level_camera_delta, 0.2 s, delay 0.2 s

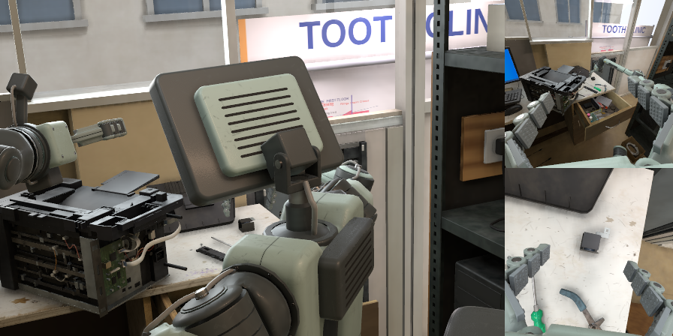R -47 590 1722, -15 90 41, 94 0 35, 116. L -254 183 880, 15 13 98, 96 -26 -11, 116. Camera 1399, -2 26 97, 100 6 0

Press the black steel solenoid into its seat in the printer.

R497512519486500495460 L500500500
